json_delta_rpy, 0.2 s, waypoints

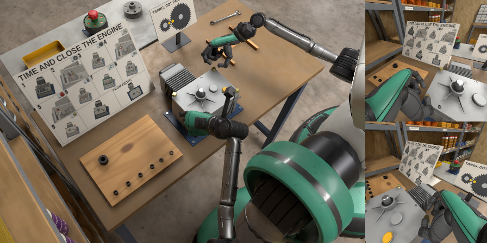R 515 -94 1029, -30 49 -82, 87 50 -1, 11, tips 17 28 106, 18 65 107, 7 44 74, -10 40 66, -21 39 59. L 394 91 1028, 41 -40 -82, -71 -71 0, 11, tips 17 -29 106, 17 -66 108, 6 -43 74, -10 -40 66, -22 -39 60. Base. Camera 5 471 1926, 39 -32 -87, -63 -78 0

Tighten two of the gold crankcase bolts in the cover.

{"right": {"position": {"x": 0.1, "y": -0.1, "z": -1.2}, "rotation": {"roll": 0.0, "pitch": -0.3, "yaw": -0.3}, "thumb": {"thumb_x": 0.1, "thumb_y": -0.7, "thumb_z": -0.4}, "index": {"index_x": -0.6, "index_y": 0.4, "index_z": 0.1}, "middle": {"middle_x": 0.0, "middle_y": 0.1, "middle_z": -0.3}, "ring": {"ring_x": -0.1, "ring_y": 0.1, "ring_z": -0.2}, "little": {"little_x": 0.0, "little_y": 0.2, "little_z": -0.5}}, "left": {"position": {"x": -0.3, "y": -0.5, "z": -1.1}, "rotation": {"roll": 0.0, "pitch": 0.1, "yaw": -0.3}, "thumb": {"thumb_x": 0.0, "thumb_y": 0.5, "thumb_z": 0.3}, "index": {"index_x": 0.0, "index_y": -0.2, "index_z": 0.1}, "middle": {"middle_x": -0.1, "middle_y": 0.2, "middle_z": -0.6}, "ring": {"ring_x": 0.0, "ring_y": 0.0, "ring_z": 0.4}, "little": {"little_x": -0.2, "little_y": 0.0, "little_z": 0.1}}, "base": {"forward": 0.0, "left": 0.4, "turn_left": 0.0}}
